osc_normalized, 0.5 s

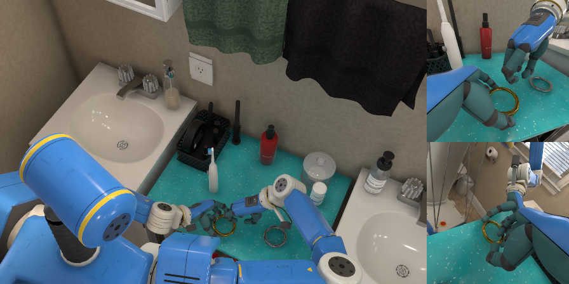R 404 -243 822, -7 11 -99, -26 96 13, 8, tips 18 30 106, 18 64 107, 6 44 74. L 389 -192 796, -6 -68 -73, -100 9 0, 46, tips 15 -5 125, 15 -88 125, 6 -44 65. Camera -207 -388 2207, 52 19 -83, 33 -95 -1

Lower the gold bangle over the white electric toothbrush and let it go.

[0.135, -0.510, 0.399, -0.118, -0.080, -0.001, 0.83, 0.000, 0.000, 0.000, 0.000, 0.000, 0.000, 0.000, 0.000, 0.000, 0.080, 0.046, 0.389, -0.016, -0.005, 0.206, 0.35, 0.000, 0.000, 0.000, 0.000, 0.000, 0.000, 0.000, 0.000, 0.000]
